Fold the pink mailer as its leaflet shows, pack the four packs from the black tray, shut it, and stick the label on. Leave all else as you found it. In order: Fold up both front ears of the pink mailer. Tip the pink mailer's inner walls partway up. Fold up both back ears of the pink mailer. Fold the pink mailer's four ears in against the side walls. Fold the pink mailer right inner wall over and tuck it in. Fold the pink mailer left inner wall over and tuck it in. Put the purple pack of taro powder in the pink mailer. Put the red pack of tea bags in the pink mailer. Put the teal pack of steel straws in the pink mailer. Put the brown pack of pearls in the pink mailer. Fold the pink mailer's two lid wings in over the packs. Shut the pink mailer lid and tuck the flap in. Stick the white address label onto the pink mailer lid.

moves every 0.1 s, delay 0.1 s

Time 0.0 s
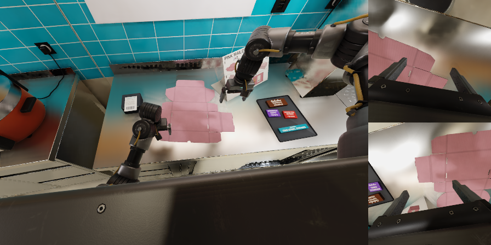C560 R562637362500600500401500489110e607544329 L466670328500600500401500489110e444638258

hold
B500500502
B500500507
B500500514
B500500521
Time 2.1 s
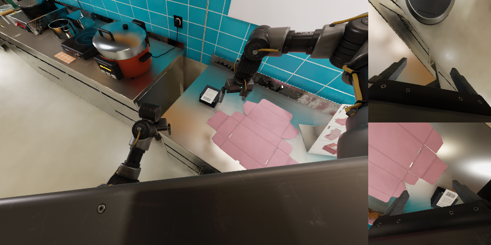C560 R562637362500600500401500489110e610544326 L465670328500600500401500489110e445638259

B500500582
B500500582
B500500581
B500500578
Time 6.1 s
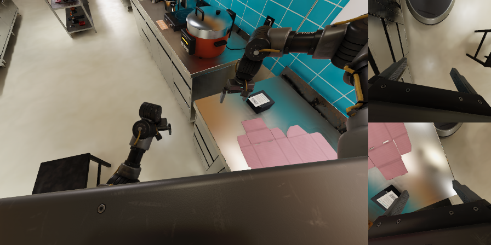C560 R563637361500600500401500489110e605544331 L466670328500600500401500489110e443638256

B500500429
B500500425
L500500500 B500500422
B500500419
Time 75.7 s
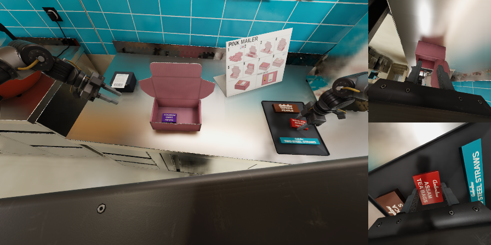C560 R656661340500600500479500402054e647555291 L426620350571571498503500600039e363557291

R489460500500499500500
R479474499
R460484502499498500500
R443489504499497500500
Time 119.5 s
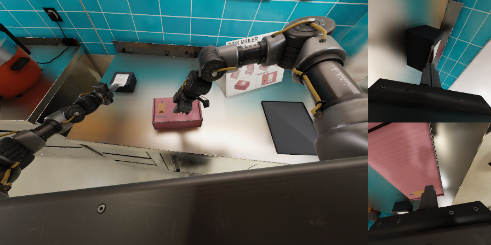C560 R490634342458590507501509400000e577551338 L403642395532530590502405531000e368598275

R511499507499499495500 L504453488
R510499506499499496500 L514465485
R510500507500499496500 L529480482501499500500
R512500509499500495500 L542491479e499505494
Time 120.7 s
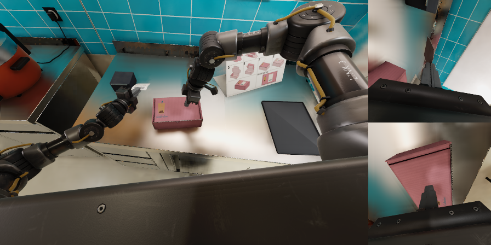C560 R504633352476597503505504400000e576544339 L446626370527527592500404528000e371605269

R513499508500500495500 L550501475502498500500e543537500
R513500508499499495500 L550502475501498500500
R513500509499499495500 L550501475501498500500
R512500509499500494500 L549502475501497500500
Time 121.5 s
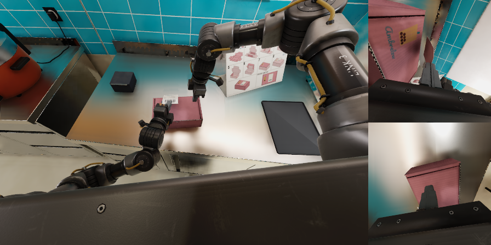C560 R514633359491600500507501400000e572539339 L486627350523524594498403525000e413634264

R507500505 L530501485501498500500e540509488
R503500502 L512500494
hold
L499500500
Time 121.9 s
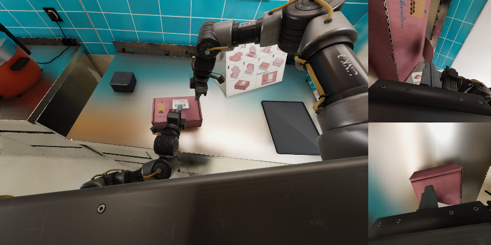C560 R516633361494600499507500400000e571538339 L496627344520523595498403524000e430638259

R499500500
R489500502 L501510500
R471500505 L501527500
R454504507 L500535500
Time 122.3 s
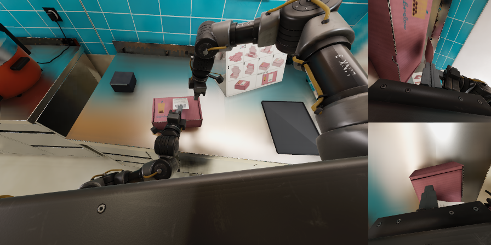C560 R513633362494600499507500400000e569538339 L496630344520523595498403524000e429638259

R445511507 L498529500
R455517505 L498516500
R477521502 L500507499
R496521501501500500500
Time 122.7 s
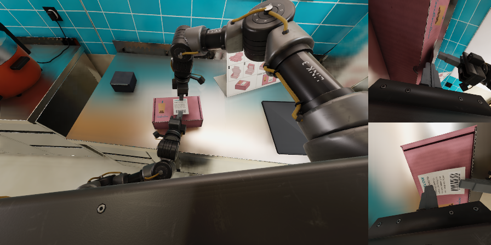C560 R496638364495600499508499400000e551543338 L497640344521523595498403524000e427639256

R502518500 L502500500
R501511500e498505500
R500508500e498501501
Re499502500
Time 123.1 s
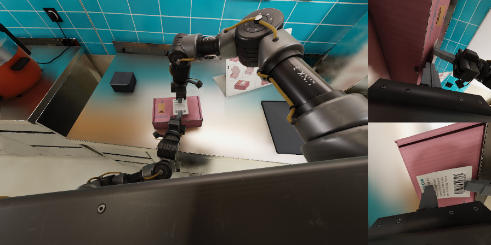C560 R495643365495600500507500400000e547548338 L496640345520523595498403524000e426639257

hold
hold
L500498500500500500510
L500496500500500500509
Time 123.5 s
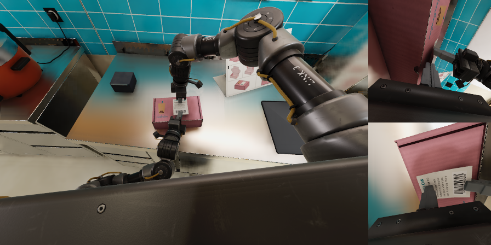C560 R495643365495600500508500400000e547547338 L496640345520523595498403524000e426639257

hold
L499498498
L496496483500500500503
R500506500 L490492469500500500512e493505479
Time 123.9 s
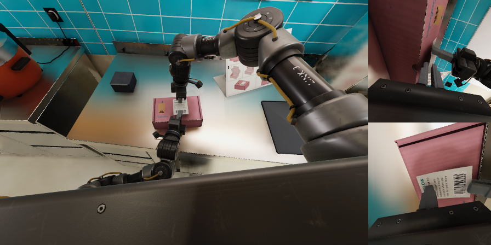C560 R495643365495600500507501400000e547547338 L496639344520523595498403524009e426639256

R500502500 L479489473
R500498497 L471487488
R501497482 L478491499
R502498468 L491496501500500500500
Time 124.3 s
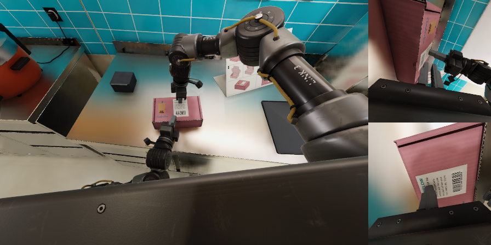C560 R495642363495600500508500400000e547547338 L488634334521523595498403524009e421640249

R503503473
R503508487
R501508498
R500506500 L499501501
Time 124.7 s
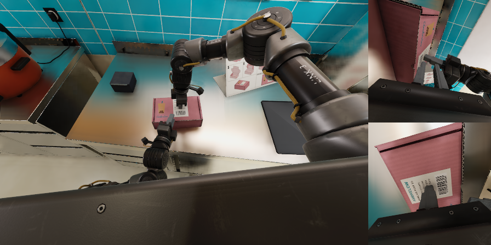C560 R495643355494600501507501400000e551547339 L487634335521523595498403524021e418639250

R500501500
R501497497
R502496481
R503498467
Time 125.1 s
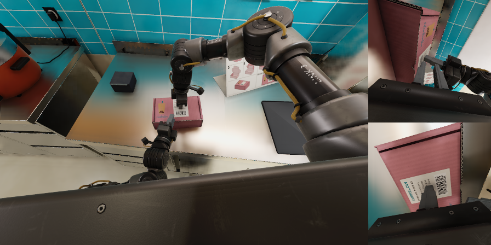C560 R496643353495600500508500400000e552547338 L487634334521523595498403524021e419639249

R502504472
R501509488
R500508499e498502499
hold
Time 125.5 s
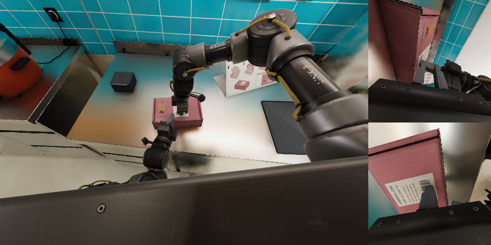C560 R496643345495600500507501400000e554548339 L487634335521523595498403524021e418639250

hold
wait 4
L499501502
hold
hold
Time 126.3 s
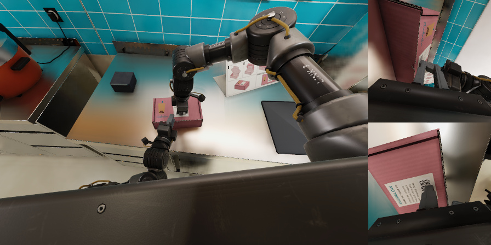C560 R496644345495600500507500400000e554547339 L487634335521523595498403524021e418639250

L500500501
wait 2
R500485501 L484493504
R503466501500500501513 L468486508499500500505
R518461504500500502500 L460482509495501499500
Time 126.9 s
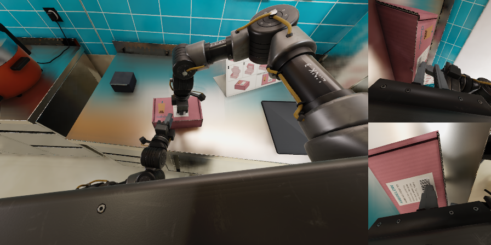C560 R496640345495600500508500400000e554546339 L483632335520523595498403524021e416639249

R536472504499500503527 L461484507491503498510e453480520
R546480505499500504500 L465486506488504497500e443470528
R545484506500500505519 L469488507485505497509e431452537
R537488505500500504500 L474490507486505497500e426436542
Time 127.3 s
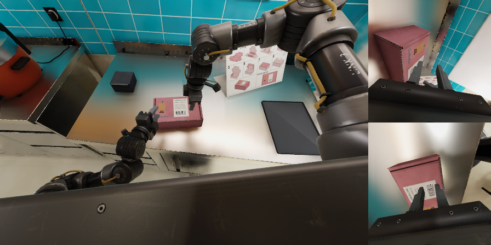C560 R510628347490600500507500400034e570538339 L468626338525534590496407536041e398631257

R528490504 L477493505489503498500e431426543
R521492502499500501500 L482495502491503498500e442418541
R520492502499500502500 L483496501491503498500e451410538
R522493502499500502509 L483497501491503498507e462411532
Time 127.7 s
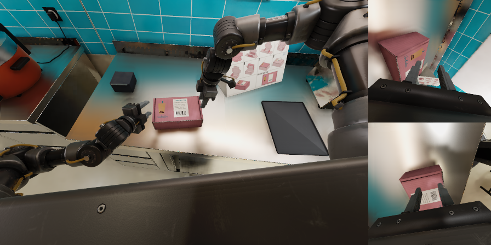C560 R522624348487599499507500400041e586535336 L460622341531546583495413549043e373605273

R526492503500500502500 L481497501489503498500e472414525
R529491504500500503500 L477497502487503498500e478425515
R523492503 L478498501488502499500e487445508
R512495501 L487501500e493471504
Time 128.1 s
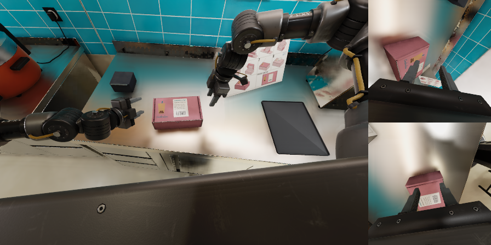C560 R532621350483599499507500400050e597533332 L451620342534555576494421561050e360573281

hold
L500502500499501500500
hold
hold
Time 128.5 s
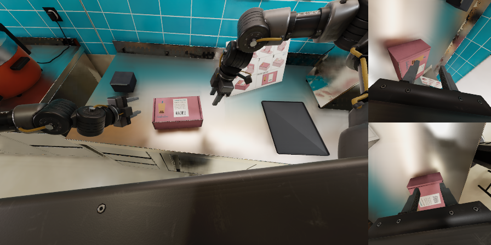C560 R534620350483598499507500400050e600533331 L449620342535558573495423564050e358566282

hold
hold
R500500499 L500500499
R501500499 L500500499
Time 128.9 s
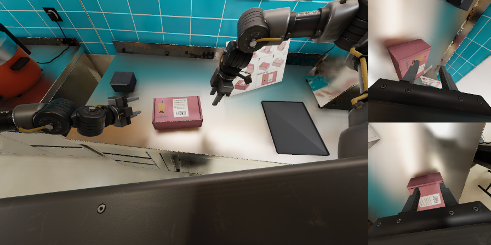C560 R533620350483598499507500400050e600533331 L449620342535559573495423564050e358566282

hold
L501500499
hold
hold
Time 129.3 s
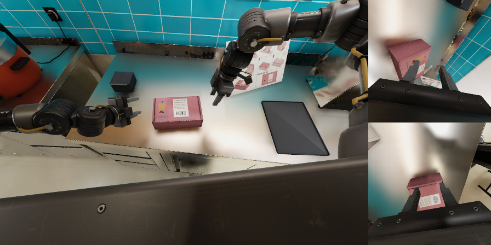C560 R534620350483598499507500400050e600533331 L449620341535559573495423564050e358566282

hold
hold
hold
hold
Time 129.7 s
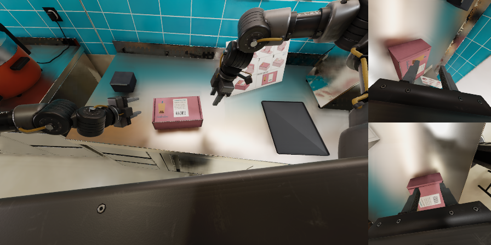C560 R534620350483598499507500400050e601533331 L449620341535559573495423564050e358566282

hold
hold
hold
hold
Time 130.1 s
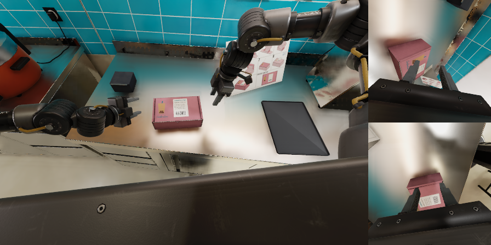C560 R534620350483598499507500400050e600533331 L449620341535559573495423564050e358566282

done
